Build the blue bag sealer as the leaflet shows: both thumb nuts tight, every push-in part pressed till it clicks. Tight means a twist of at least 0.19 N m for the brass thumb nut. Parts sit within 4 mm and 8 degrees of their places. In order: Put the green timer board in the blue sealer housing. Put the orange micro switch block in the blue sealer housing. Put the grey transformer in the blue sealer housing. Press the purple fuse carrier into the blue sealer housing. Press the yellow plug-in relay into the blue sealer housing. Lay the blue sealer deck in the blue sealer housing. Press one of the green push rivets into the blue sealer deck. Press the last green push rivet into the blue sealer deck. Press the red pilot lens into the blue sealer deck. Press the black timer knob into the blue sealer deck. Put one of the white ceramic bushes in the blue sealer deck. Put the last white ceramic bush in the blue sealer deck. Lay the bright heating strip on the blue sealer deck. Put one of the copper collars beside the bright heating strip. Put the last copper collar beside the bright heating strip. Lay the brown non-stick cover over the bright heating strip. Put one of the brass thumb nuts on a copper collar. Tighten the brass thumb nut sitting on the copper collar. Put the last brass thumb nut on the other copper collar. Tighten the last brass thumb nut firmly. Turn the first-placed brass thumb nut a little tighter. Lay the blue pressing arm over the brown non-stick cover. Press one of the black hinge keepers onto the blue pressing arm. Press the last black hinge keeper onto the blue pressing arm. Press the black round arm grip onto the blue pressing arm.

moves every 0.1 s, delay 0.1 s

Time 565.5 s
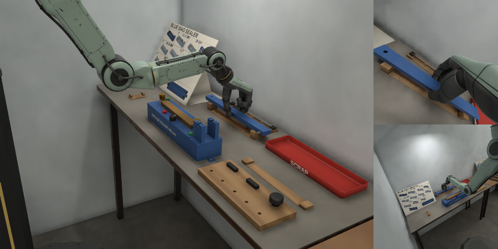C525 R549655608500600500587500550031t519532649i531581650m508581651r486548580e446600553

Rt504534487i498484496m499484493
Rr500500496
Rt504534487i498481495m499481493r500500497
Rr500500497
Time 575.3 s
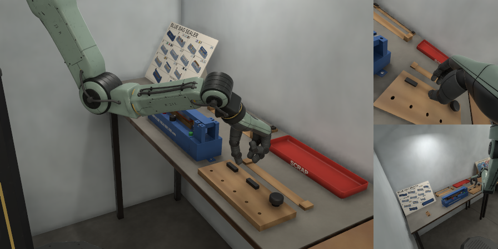C525 R546644498499600501589501546028t519533649i531579650m508580650r486549580e445601513

R512510481
R507506489
hold
R501500500
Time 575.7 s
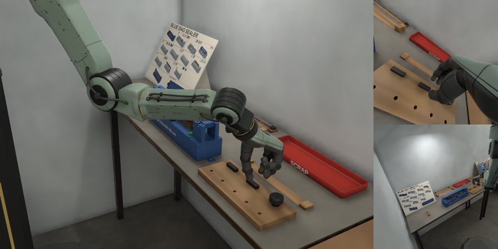C525 R552649489499600501589500545028t519533649i531579650m508580650r486549580e450597508

hold
hold
R500500500
hold
hold
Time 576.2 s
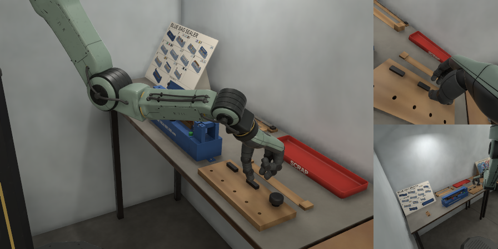C525 R552649488500600500589500545028t519533649i531579650m508580650r486549580e450597508

R497507507500498500500
R494515513500496500500
R494517511500497500500
R497514506t500502500i500499500m500499500
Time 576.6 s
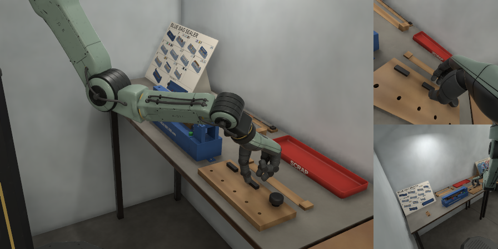C525 R550653492500600500587500548028t519533649i531579650m508580650r486549580e449598509

R499510502500499500500t500506500i500496500m500495500
R500506501
R500503500i500496500m500495500
Rt500504500i500496500m500495500
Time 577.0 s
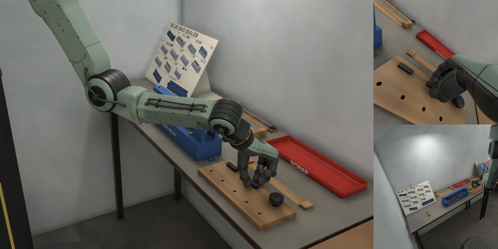C525 R550657493500600500587500550019t519538649i531576650m508575650r486549580e449598510

Rt500504500i500496500m500495500
Rt500504500i500496500m500495500
Rt500505500i500495500m500495500
Rt500501500i499500500m500499500
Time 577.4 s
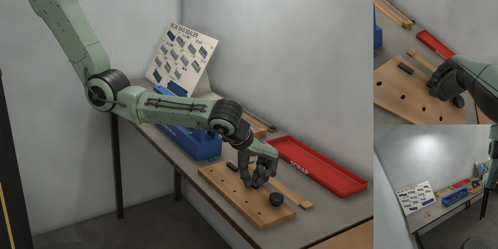C525 R550657493500600500587500549012t519540649i531572650m508571650r486549580e449598510

Rt501506498i499499499m500498498r500500499
Rt501511496i499497498m500496497r500500496
Rt501514495i499494498m500494497
Rt501512496r500500496
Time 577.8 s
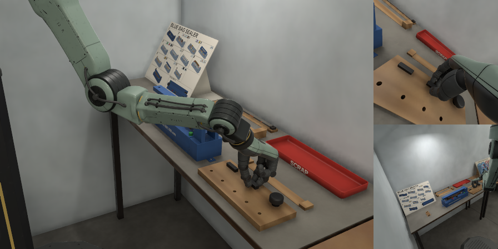C525 R550657493500600500587500550010t520542648i531571650m508570649r486549578e449598510

R500499500r500500497
R500494500r500500497
R500486501r500500497
R498477505r500501497
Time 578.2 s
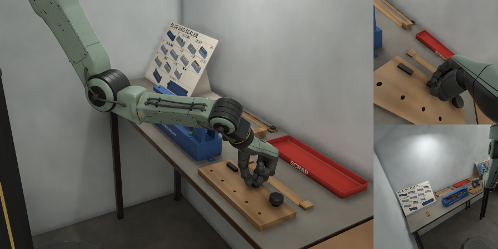C525 R550656493500600500587500549010t520542648i531571650m508570650r486549574e449598510

R495472511
R488473524t501511497r500501497
R483476536500500500500
R481477540r500501497
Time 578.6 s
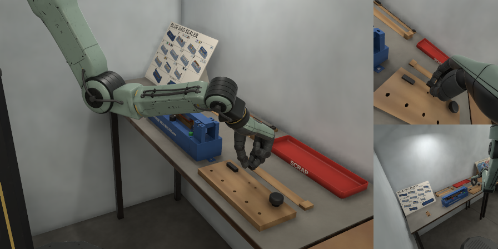C525 R546644500500600500587500549010t519542648i531571650m508570650r486550570e445601513

R480477541501500500500
R480478541
R481478541
R481478541501499500500
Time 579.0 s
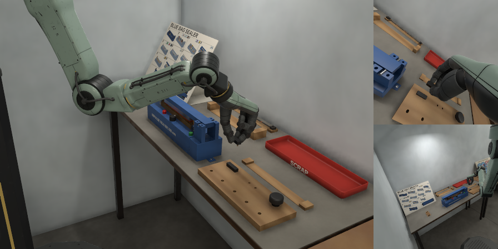C525 R537634518501600500587499549010t519542648i531571650m508570650r486551568e436606521

R480479541r500501499
R479484543
R480490542
R484499535501500500500
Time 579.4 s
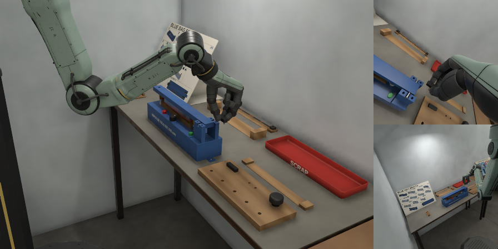C525 R528626537502600500587498550010t519542648i531571650m508570650r486552567e429609528

R488506525
R494506512
R498502504
hold
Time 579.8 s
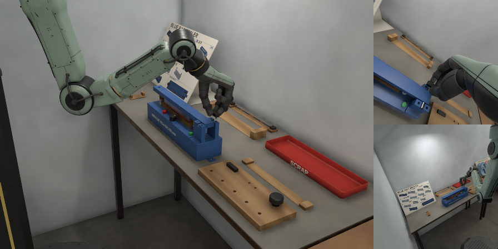C525 R524627545502600500587498549010t519542648i531571650m508570650r486552567e423611531

hold
hold
R500503499500499499500
R499507499499498498500
R499507500
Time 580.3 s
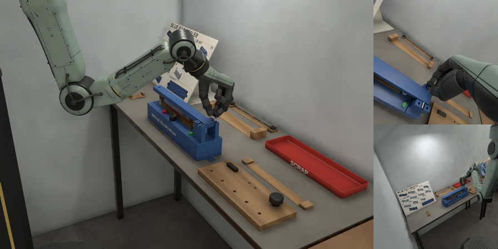C525 R524627546503600501587497550010t519542648i531571650m508570650r486552567e423611531

R500505500
R500504500
R500504500
hold
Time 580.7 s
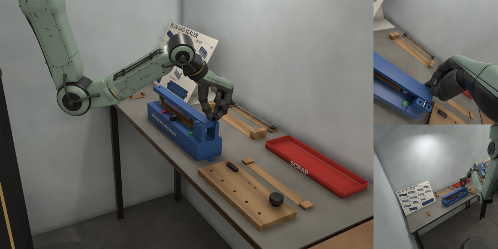C525 R524630545504600500586497551010t519542648i531571650m508570650r486552567e421611531

hold
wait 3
R500501500t500505499i500497500m500497499
R500502500t500499500i500499500m500499500
Ri500501500m500501500
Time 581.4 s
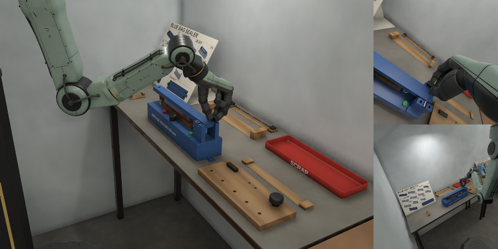C525 R524631545504600500586497551010t519542648i531571650m508570650r486552567e421611531

Rt500499500
Rt500499500i500501500m500501500
Rt500498500i500502500m500501500
Rt500496500i500503500m500503500
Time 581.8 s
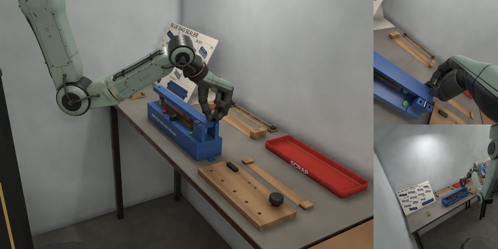C525 R524631545504600500586497551012t519541648i531573650m509572650r486552567e421611531

R500500500m500503499
R500496500t500495500
R500491500t500499501i500498500m500498500r500497513
R500491500500501502500t500504501i500495500m500496501
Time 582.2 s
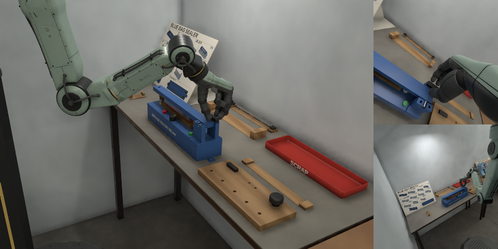C525 R524630545504600500586497551019t519537648i531575650m509575649r486552567e421611531

R501494500501501504500i500495500
R501496501501501503500t500506500i500494500m500495500
Rt500506500i500494500m500494500
R500500500t500506500i500494500m500494500
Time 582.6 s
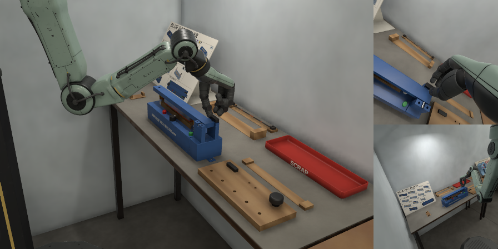C525 R524627546500600501587500550010t519541649i531570650m509571650r486549580e424610531

Rt500506500i500494500m500494500
Ri500497500m500498500
Rt501510497i499494498m499495498r500500499
R500502500t502522492i497489496m499489495r500500496
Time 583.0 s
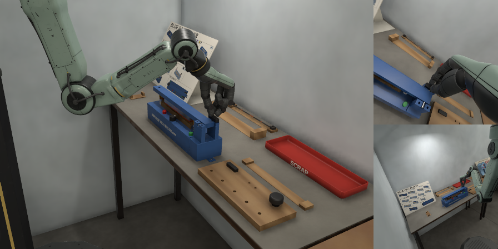C525 R524627546500600501587500550000t520548649i531563650m509564650r486549580e424610531

R500504500t504533484i496483493m498483491
R500505500t503527488i497486494m499487493r500500496
R500505500t501512495i498494497m499494497r500500497
R499506500r500500497
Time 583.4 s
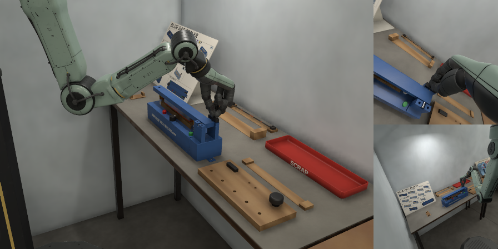C525 R524628545500600501587499550000t520553648i532560649m509561649r486549576e424610531

R499508500t500507498i498497499m498497499r500501497
R500510500t500507498i499497499
R500511499t501505499i499498500m500498500r500501500
R500512499m500498499r500500502
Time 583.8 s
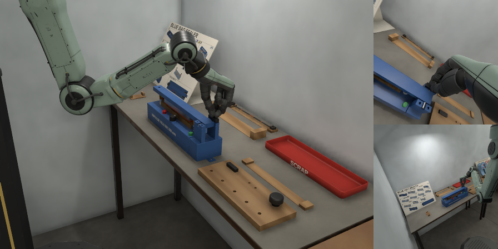C525 R524629546501600501587499550000t519551648i531560649m508561649r486549572e424611531

R500514499
R499514499499500502500t500504499i500501500m500501500r500499503
Ri500501500r500499503
Rt501505498m500499500
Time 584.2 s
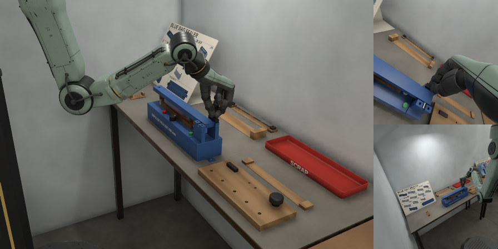C525 R524629546501600502587498550000t519550649i530559649m508560649r486549574e424611531

Rt501507498i500499500
R500512498
R501501495t501502499i500504501m500504501r500500501
R503490489t500491500i502513501m500513501r500500502
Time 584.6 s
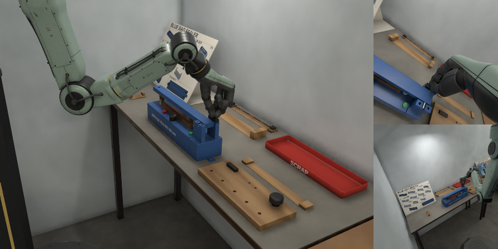C525 R524629546500600501587499550000t519550649i531560650m508561649r486549577e424611531

R511490475499501500500t500483500i502519501m500518501r500500503
R516499462499502500500t500483500i501516500m500515500
R517514459500502500500i499509500
R517527462500502500500
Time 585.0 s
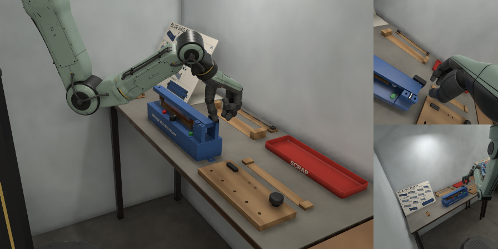C525 R529627533500600501588500548024t520535649i532579650m508578650r486548580e429609528

R517534464
R515535465499502499500
R513531468
R511526473499501499500
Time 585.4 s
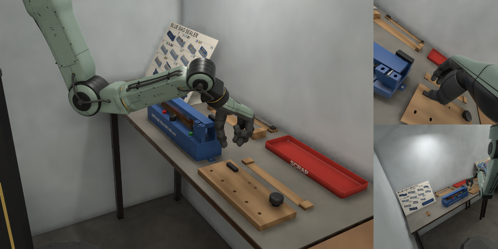C525 R536642517499600501589500546028t520533648i531579650m508579650r486549580e433608523

R508519482
R505511489499501499500
R502504496
hold
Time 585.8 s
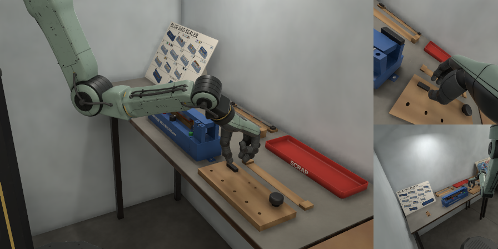C525 R540649510500600500589500545028t520533648i531579650m508579650r486549580e435606520

hold
R500500500
hold
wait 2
R497508507500498500500
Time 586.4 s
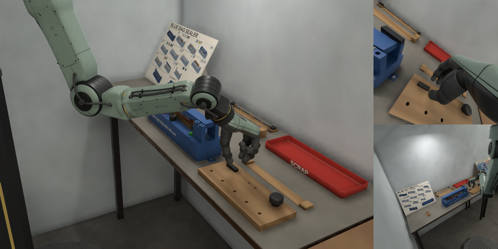C525 R540649510500600500589500545028t520533648i531579650m508579650r486549580e435606520

R494516513500496501500
R495517512500497501500
R497514507500498500500t500501500i500497499m500499500
R498511503t500505500i500494499m500496500
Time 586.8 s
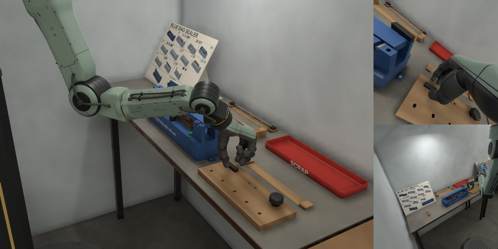C525 R538655514499600500587501549028t520533648i531579650m508579650r486549580e434607522

R500507500i500495500
Ri500496500m500496500
Rt500503500i500496500m500495500
Ri500495500
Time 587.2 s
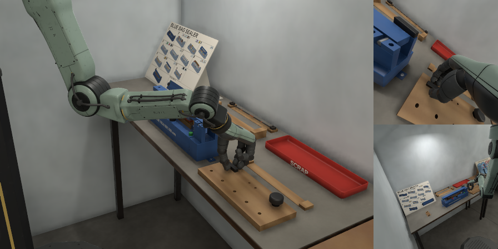C525 R538657514499600500587501549018t520537648i531574650m508575650r486549580e433607522

Rt499503500m500495500
Rt499504500i500496500m500495500
Ri499500500m500495500
R499501500t500501500i500499500m500499500
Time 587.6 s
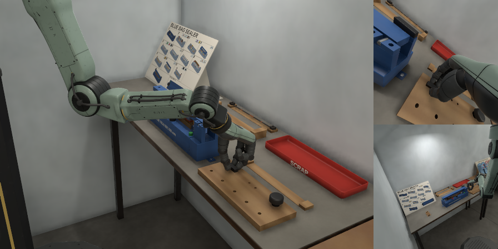C525 R538657514499600500587501549012t520539649i531570650m508570650r486549580e433607522

Rt501506498i499497499m500498498r500500498
Rt501511497i499494498m500496497r500500496
Rt501512496i499493497m499494497
R500500500t501512497i499493498r500500496
R500494500r500500497
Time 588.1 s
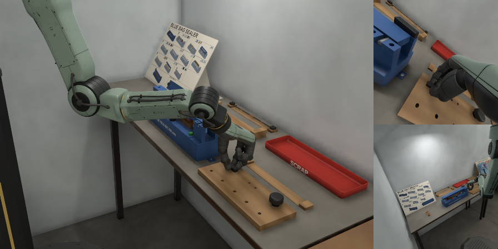C525 R538657514499600500587500549010t520541648i531569650m508570649r486549576e433607522

R499485501m500494498r500500497
R496473504r500501497
R492465508
R485461516r500501497
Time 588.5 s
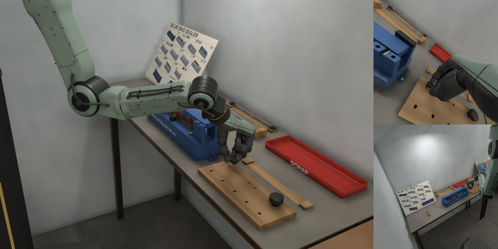C525 R536649515500600500587500549009t520541649i531569650m508569650r486549572e433608522

R479460524501499499500
R476461527r500501497
R474463527
R471472530
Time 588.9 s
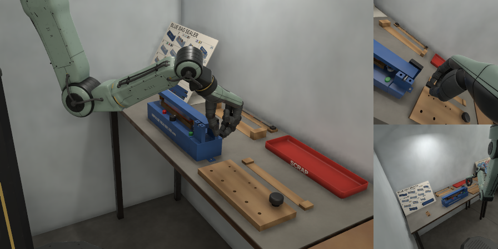C525 R527632525502600500587499550009t520541649i531569650m508569650r486550569e427609525

R470483532501500500500r500501499
R474497528
R480505521
R490506511
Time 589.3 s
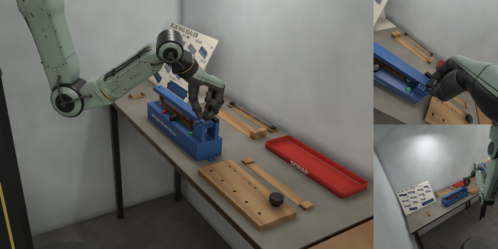C525 R515626538502600500587498549009t520541649i531569650m508569650r486551568e418612530

R497502503
hold
hold
R500500500
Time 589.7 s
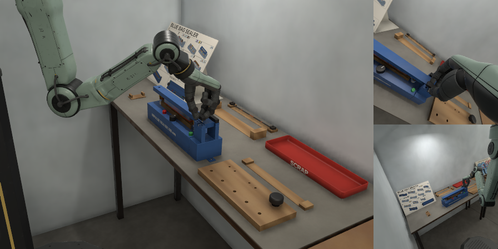C525 R513627539502600501587498550009t520541649i531569650m508569650r486551568e414612531

hold
hold
R500503499500500499500
R500506499
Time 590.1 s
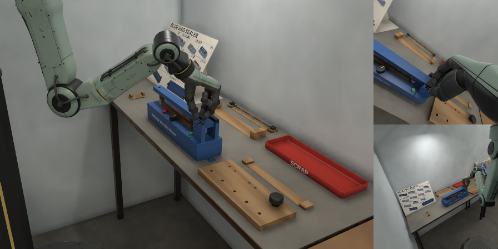C525 R513627539502600501587498550009t520541649i531569650m508569650r486551568e414612531

R500507500500500499500
R499505500
R500504500
R500503500
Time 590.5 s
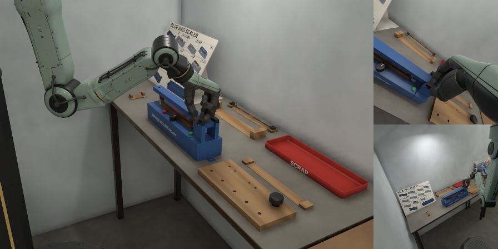C525 R513630539503600501587497550009t520541649i531569650m508569650r486551568e412613531

R500502500
hold
hold
hold
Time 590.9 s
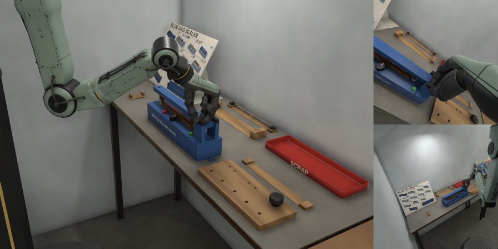C525 R513631539503600501587497550009t520541649i531569650m508569650r486551568e412613531

hold
R500501500t500506498i499497499m500497499
R500502500t499500500i500499500m500499500
Rt500499500i500501500m500501500
hold
Rt500499500i500502500m500501500
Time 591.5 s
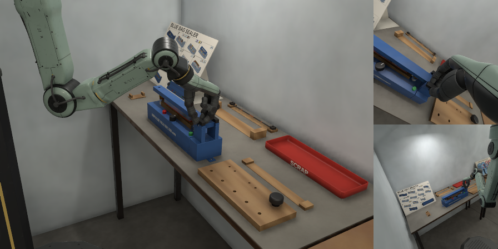C525 R513631539503600501587497550012t519539649i531569650m508570650r486551568e412613531

Rm500501500
Rt500496500i500505500m500504500
R500499500i500505500
R500495500t500498500i500505500
R500491500t500504500i500497500m500497500r500497512
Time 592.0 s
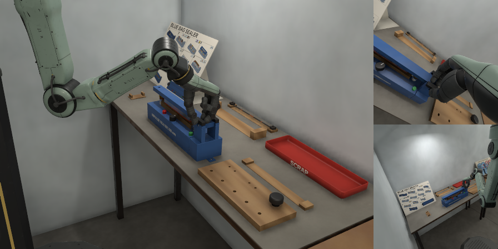C525 R513631539503600501587497550019t519536649i531574650m508574650r486551568e412613531

R500491500499500502500t500507500i500494500m500494500
R500494500499500503500
R500497501t500506500i500494500m500494500
R500499500500500501500t500505500i500494500m500494500
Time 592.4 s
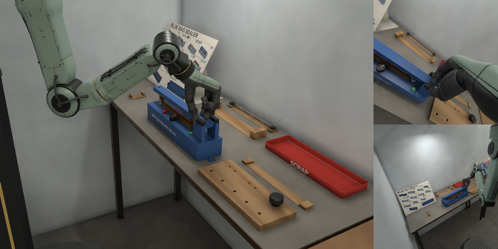C525 R513628539501600500587499550010t519541649i531570650m508570650r486548579e415612531

Rt500505500i500494500m500494500
Rt500505500i500494500
Rt500505500
Rt501509497i499494498m499495498r500500499
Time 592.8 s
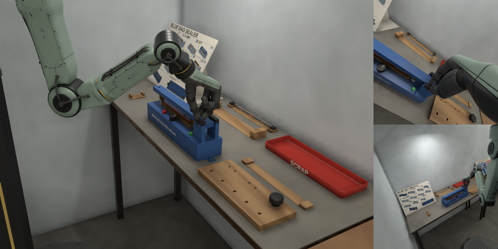C525 R513627539500600500587500550000t519547649i531564651m508563650r486548580e415612531

R500502501t501515494i498492496m499492496r500500497
R500504501t502518493i498492496m499491495r500500496
R500505500t503526488i496488494m499488493
R500505500t502518493i497491497m499492496r500500497
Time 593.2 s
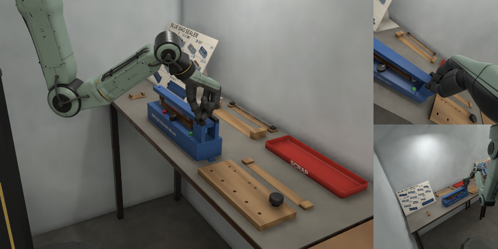C525 R513628539500600500587500550000t519551648i531560649m508561649r486549577e415612531

R500506499t501510497i498494499m500493498r500500497
R500508499t501505499i500496499m500496499r500500497
R500510499t501504499i500499499m500499499r500501497
R500511500t501502500i501502500m500502500r500501500
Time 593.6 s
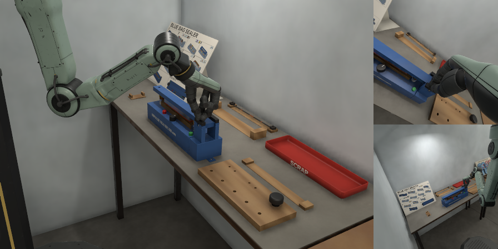C525 R513629539501600500587499550000t519549649i530558650m508559649r486549573e414612531

R499512500r500500503
R499513499t501506498i501503500m500501500r500500505
Rt501505498m500501501
Rt501505498
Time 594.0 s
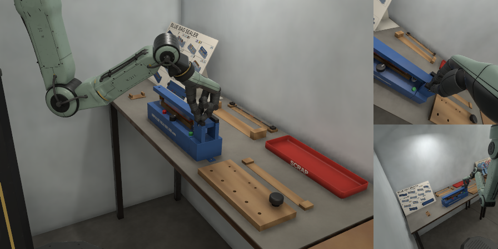C525 R513629539501600500587499550000t519548649i530557649m508559648r486549575e414612531

Rt502511497i500500499m500498500
Rt502513496i500499499m500497499r500500499
R500511499i500502500m500498499
R501500497t501504498i501508501m500506501
R505489491t501487500i502519502m500516501r500499502
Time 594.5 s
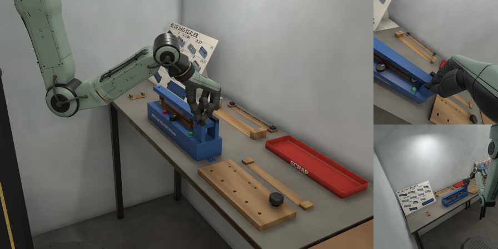C525 R513629539501600500587499550000t519548649i530557649m508559648r486549576e414612531

R516488478t501475501i502527501m501529502r500499504
R524494466t500473501i501523500m500525501
R527503460i499517499m500517500
R528510459
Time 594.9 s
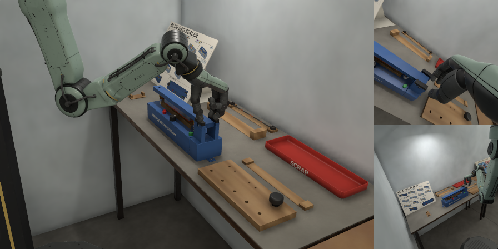C525 R519626530500600500587500550036t520529649i532582651m508585650r486548579e423611528

R529513460m500502500
R529514460i500502500
R528514460
R528514459
